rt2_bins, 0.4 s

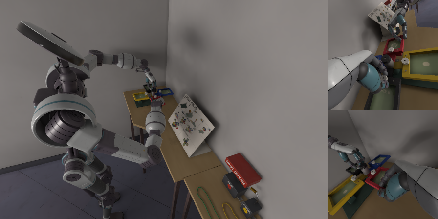R 593 363 93, -24 70 -67, 94 33 0, 1, tips 25 41 153, 30 70 155, 9 56 78. L 642 604 114, 0 1 -100, -56 83 1, 13, tips 23 -39 153, 34 -74 155, 8 -72 154. Base. Camera 200 -827 1019, 30 72 -62, 93 -36 3

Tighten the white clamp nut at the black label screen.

0 128 128 128 128 128 128 255 129 129 128 128 128 128 128 128 128 128 128 128 128 128 128 217 129 151 136 131 112 133 128 117 132 128 128 128
